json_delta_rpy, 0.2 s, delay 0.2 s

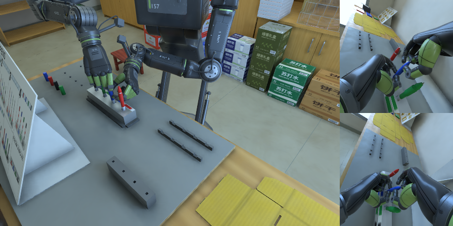R 466 -82 940, -4 -1 -100, 76 65 -3, 7, tips 18 31 106, 18 63 108, 7 44 74, -10 40 66, -21 39 59. L 469 -84 898, 78 -48 -39, -52 -85 0, 0, tips 18 -36 106, 19 -57 109, 7 -45 63, -11 -43 56, -22 -41 51. Base. Camera 981 314 1361, -71 -26 -66, -32 95 -3

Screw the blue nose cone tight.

{"right": {"position": {"x": -0.2, "y": 1.2, "z": 0.3}, "rotation": {"roll": 0.9, "pitch": 0.0, "yaw": 18.7}}}
